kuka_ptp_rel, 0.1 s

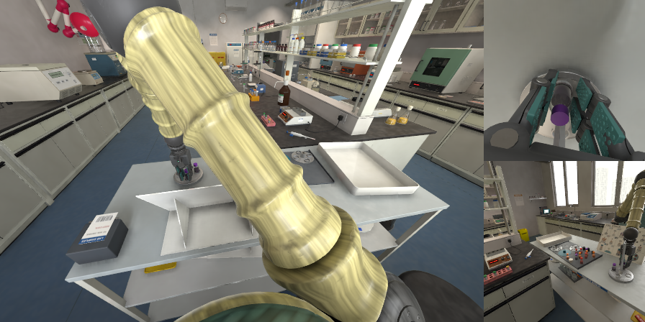R joints 137 -12 -8 99 21 -36 20, 789 -202 67, 7 -4 -100, 56 83 1, 28. Torso joints 593. Base. Head -37 36. Camera 120 -53 607, 65 -49 -59, -60 -80 0

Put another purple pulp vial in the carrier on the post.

PTP_REL {A1 -0.20, A2 0.03, A3 0.00, A4 -0.12, A5 0.00, A6 0.04, A7 0.01}
GRIP(12.5)
